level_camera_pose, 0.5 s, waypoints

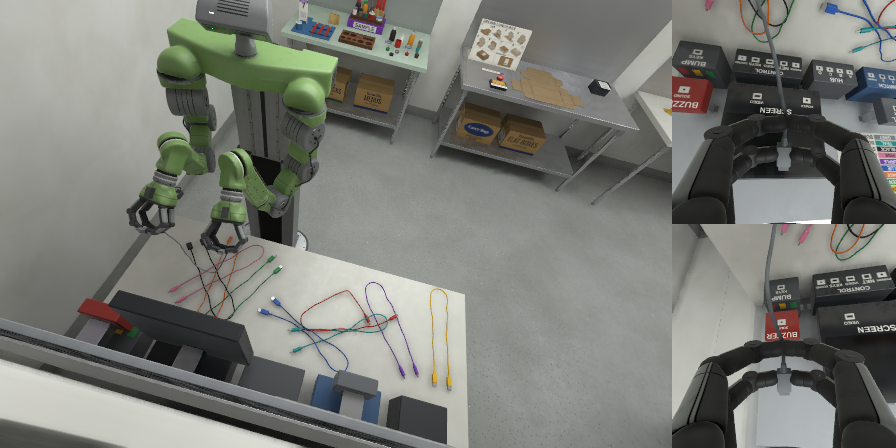R -435 799 488, -27 65 -71, 94 0 -35, 0, tips 18 -6 129, 18 4 129, -18 13 130, -18 -14 130. L -213 800 438, -7 65 -76, 100 0 -9, 0, tips 20 8 131, 18 -4 130, -18 -13 130, -18 14 130. Base. Camera 1124, 11 81 58, 99 -14 0
R391700372473565429594500465000t500500500i500500500m500500500r500500500 L447700360493565424600500491000t500500500i500500500m500500500r500500500 B500500500

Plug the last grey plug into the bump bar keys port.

Rt500520483i500469470m500467472r500534471 Lt499478480i500531470m500532472r500467472 B500493500
